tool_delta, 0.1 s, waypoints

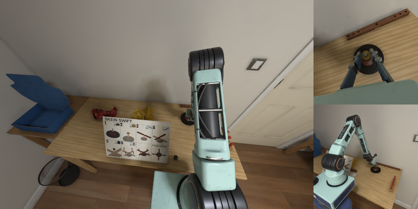R 284 698 552, 18 77 62, 96 -1 -27, 31. Base. Camera 780, 0 73 69, 100 0 0

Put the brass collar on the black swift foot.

R495500504501499501469 B500500500
